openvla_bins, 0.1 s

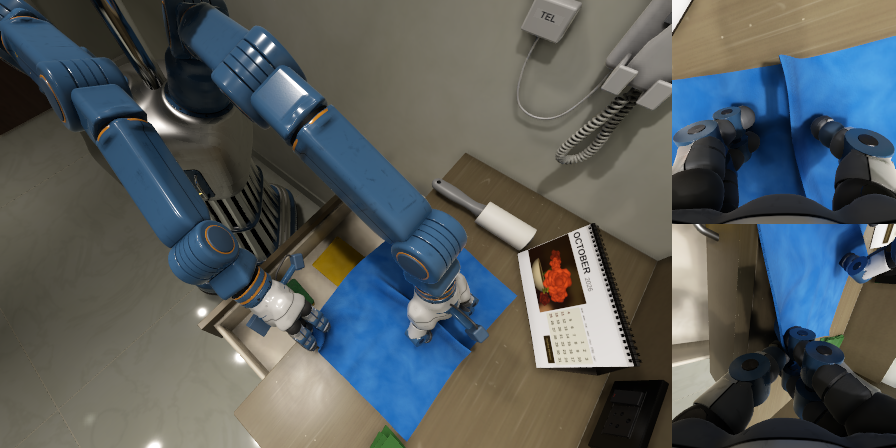R -43 179 518, 65 64 42, 58 -6 -81, 0, tips 0 -5 116, 16 9 120, -20 4 118. L 183 167 534, 31 64 70, -78 59 -20, 51, tips 0 37 116, 15 -36 118, -15 -36 118. Camera 1420, -2 -48 -88

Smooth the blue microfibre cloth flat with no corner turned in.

128 128 128 128 128 128 0 128 128 128 128 128 128 128 128 128 128 128 129 126 127 129 116 128 128 128 128 128 128 128 128 128
